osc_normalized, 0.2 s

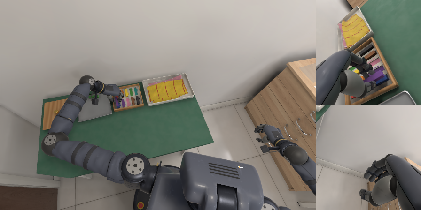R 442 -300 111, 17 4 -99, 95 25 17, 25, tips 15 27 125, 21 67 125, 4 67 125, -12 67 121, -28 69 109. L 420 501 62, 0 1 -100, -55 83 1, 9, tips 15 -35 125, 24 -59 125, 6 -59 126, -10 -43 56, -22 -42 51. Base. Camera 20 145 924, 46 11 -88, 30 -95 3

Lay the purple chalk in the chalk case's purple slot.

[0.000, 0.000, 0.000, 0.000, 0.000, 0.000, 0.48, 0.000, 0.000, 0.000, 0.000, 0.000, 0.000, 0.000, 0.000, 0.000, 0.000, 0.000, 0.000, 0.000, 0.000, 0.000, 0.084, -0.106, -0.054, 0.003, 0.005, -0.027, 1.00, 0.000, 0.000, 0.000, 0.000, 0.000, 0.000, 0.000, 0.000, 0.000, 0.000, 0.000, 0.000, 0.000, 0.000, 0.000, 0.000, 0.000, 0.000]
